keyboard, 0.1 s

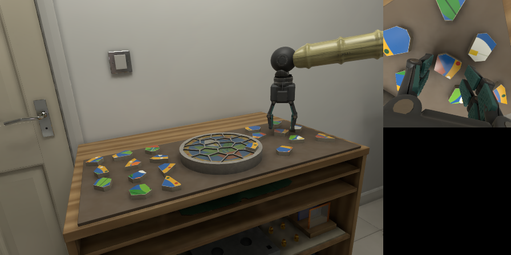R 314 290 885, 0 100 0, 93 0 -36, 63. Base. Camera 343, -2 30 95, 100 7 0

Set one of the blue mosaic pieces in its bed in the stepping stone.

> f2
